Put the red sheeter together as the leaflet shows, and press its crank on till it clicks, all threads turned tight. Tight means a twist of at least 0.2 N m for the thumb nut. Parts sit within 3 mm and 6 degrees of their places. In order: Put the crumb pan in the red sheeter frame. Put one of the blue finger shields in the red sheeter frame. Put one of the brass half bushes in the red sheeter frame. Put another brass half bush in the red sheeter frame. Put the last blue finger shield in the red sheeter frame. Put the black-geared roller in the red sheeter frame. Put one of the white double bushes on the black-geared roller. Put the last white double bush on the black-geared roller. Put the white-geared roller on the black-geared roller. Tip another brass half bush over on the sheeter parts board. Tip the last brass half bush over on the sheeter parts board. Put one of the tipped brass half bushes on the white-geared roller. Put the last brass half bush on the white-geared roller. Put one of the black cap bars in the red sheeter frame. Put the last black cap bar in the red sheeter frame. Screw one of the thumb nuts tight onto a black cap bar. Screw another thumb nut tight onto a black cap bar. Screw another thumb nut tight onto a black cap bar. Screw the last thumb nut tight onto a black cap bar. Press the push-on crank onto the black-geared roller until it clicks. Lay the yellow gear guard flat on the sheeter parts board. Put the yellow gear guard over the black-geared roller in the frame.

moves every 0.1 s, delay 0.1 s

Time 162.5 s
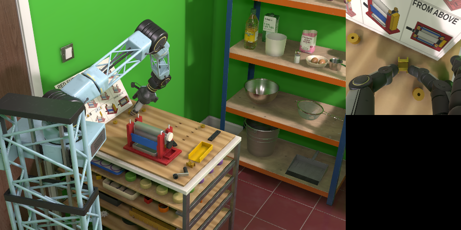C530 R442826818446582516519493598019t500477675i530603672m500519678r470603672e472684728

Rt500506498m500491497
R499500501t500507498i500498501m500490497
Rt500508497m500488496r500498501
Ri500498501
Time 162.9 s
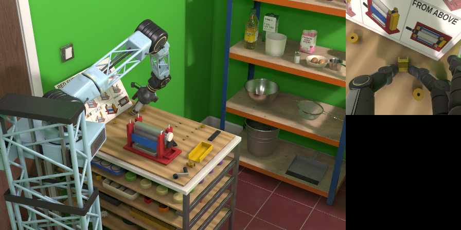C530 R442826818446582517519493598018t500478675i530600675m500519678r470601674e472684728

Ri500498501r500498501
Rr500497501
R500499500t500509497m500486495
R500493499t500510497i500499500m500484494r500497501
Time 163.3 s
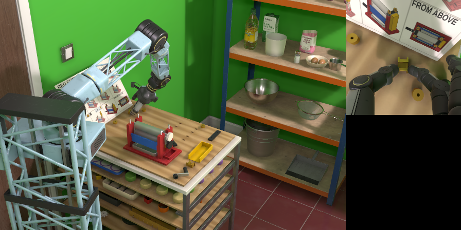C530 R442826819446582517519493598018t500478675i530598675m500519678r470599674e472684728

R500486499t500511496m500483493r500496502
R504478499497501496500t500508498i500498500m500488496r500496502
R509475498494502490500t500505499i500498501m500492498r500497501
R515477498489504482500t500506498m500491497r500499500e460461513
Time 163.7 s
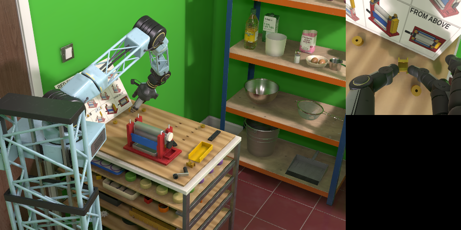C530 R443820818449584515520494598018t500478675i530596676m500519678r470595676e470680727

R521483496485506475500t500507498m500488496e453465517
R527489496483507470500t500509497m500486495e448473522
R528494496483508468500m500485494e446483525
R527498496484508467500t500511496m500483493e447494528
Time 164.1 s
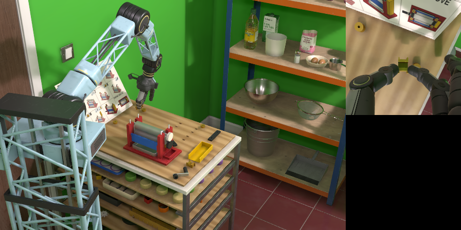C530 R453814816480598501528505596018t500478676i530595677m500519678r470595676e454666733

R528500496485508466500e450504529
R529500496486508464500e454513530
R529501496486508463500e460525531
R528503496487507462500e463535532
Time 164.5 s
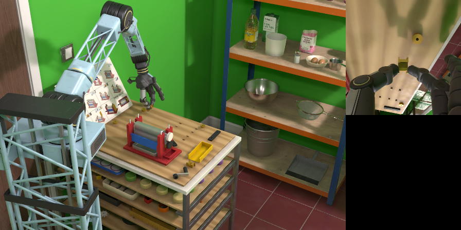C530 R465814814524595481542507590017t500478676i530595677m500519678r470595676e436667743

R528507496488506462500e459544534
R524510497491505467500
R518511498494503475500
R510508498496501485500
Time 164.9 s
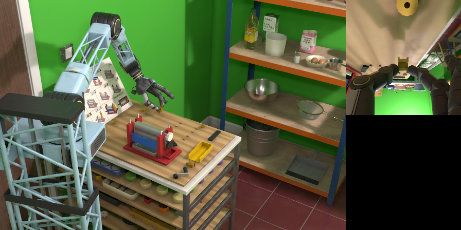C530 R476817812560572466552497585017t500478676i530595677m500519678r470595676e422682755

R504503498498500493500
hold
R500500500
hold
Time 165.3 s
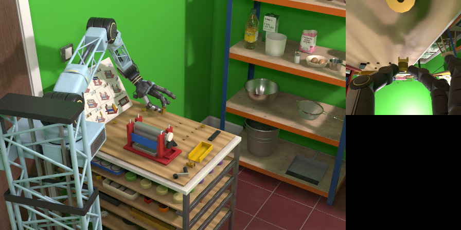C530 R478818812566566464552495585017t500478676i530595677m500519678r470595676e416689759

R501502500
R501506500
R501511500
R500515500
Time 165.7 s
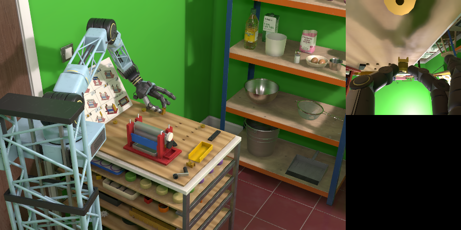C530 R479820812566565464552495585017t500478676i530595677m500519678r470595676e416690759

R500513499
hold
R500501500
hold
